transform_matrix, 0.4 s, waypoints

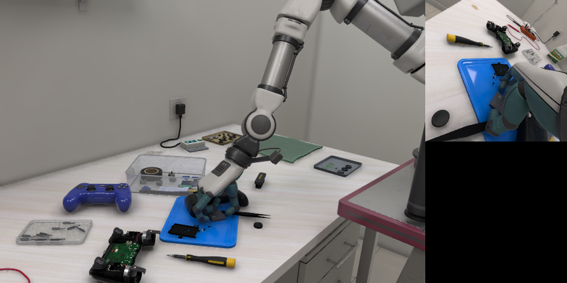R 600 359 1, 0 0 -100, 19 98 0, 29, tips 15 17 107, 16 77 107, 6 44 74, -10 40 66. Camera 69 891 427, 69 -66 -30, -68 -73 4
matrix: -0.982 0.187 0.001 0.600 0.187 0.982 0.001 0.359 0.000 0.001 -1.000 0.001; gripper: 0.029; thumb: 0.015 0.017 0.107; index: 0.016 0.077 0.107; middle: 0.006 0.044 0.074; ring: -0.010 0.040 0.066

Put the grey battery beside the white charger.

matrix: -0.982 0.187 0.001 0.600 0.187 0.982 0.002 0.359 0.000 0.002 -1.000 0.001; gripper: 0.025; thumb: 0.016 0.022 0.106; index: 0.016 0.072 0.107
